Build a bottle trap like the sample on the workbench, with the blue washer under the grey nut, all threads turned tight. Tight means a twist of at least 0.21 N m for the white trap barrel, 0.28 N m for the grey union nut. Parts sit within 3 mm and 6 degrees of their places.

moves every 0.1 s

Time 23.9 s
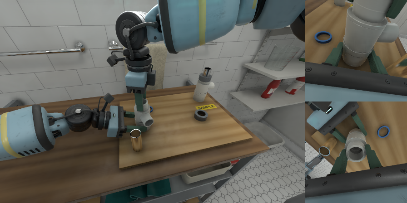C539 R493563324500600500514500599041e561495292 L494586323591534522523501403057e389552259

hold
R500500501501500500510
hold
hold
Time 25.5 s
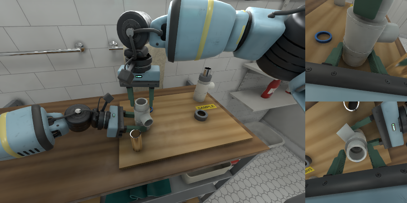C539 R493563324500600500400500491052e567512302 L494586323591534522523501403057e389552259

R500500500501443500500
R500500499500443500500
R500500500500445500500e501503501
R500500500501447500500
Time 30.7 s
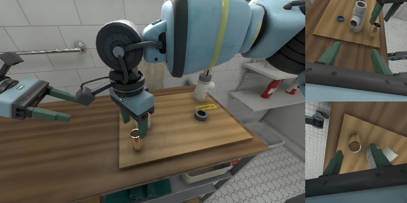C539 R489566301500600500430500571064e566508300 L443558311581556517521500402073e369530230

L490500498499500502500
L496501500
hold
R500500500
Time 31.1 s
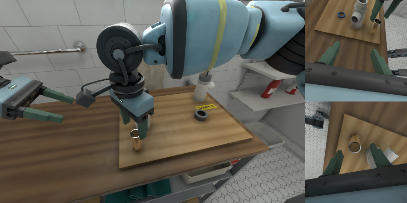C539 R489567301500600500430500571064e566508300 L440558311580558517521500402073e369529229

hold
R500501500500500500497
R501505500
R501511499500500500492
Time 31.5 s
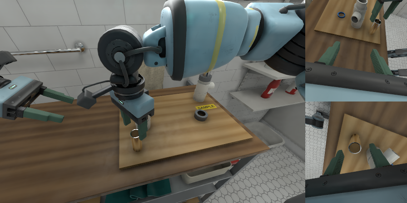C539 R489569301500600500430500571055e566508301 L440558311580558517521500402073e369529229

R501518499
R502521499500500500496
R502518499
R501512499500500500460
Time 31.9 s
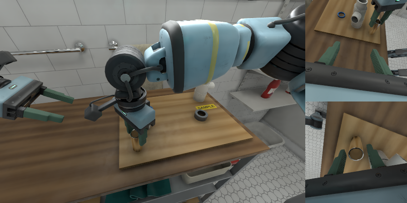C539 R490576301500600500430500571042e566512302 L440558311580558517521499402073e369529229

R500505499500500500460
R500501500500500500465
hold
R500499500
R500492500
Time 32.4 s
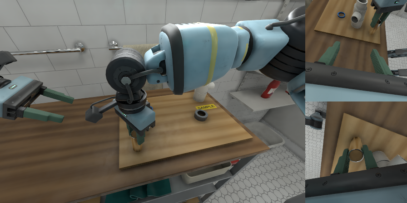C539 R490577301500600500430500571031e566512302 L440558311580558517521500402073e369529229

R500482500
R500468500
R500455502
R501444504
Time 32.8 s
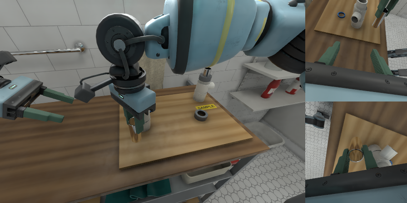C539 R490561301499600500430500571031e567507300 L440558311580558517521500402073e369529229

R501441510e498487493
R502447521e496493496
R504460531
R505476539
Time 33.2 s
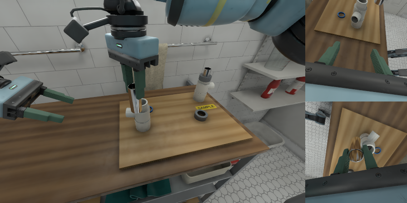C539 R491540311499600499429500571031e565503298 L440558311580558517521500402073e369529229

R505492540
R504506533501500500500
R503513522
R501512511
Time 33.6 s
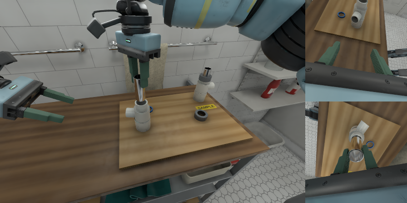C539 R493543323499600500429500571031e563506299 L440558311580558517521499402073e369529229

R500507503
R500504500
hold
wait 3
R500501499
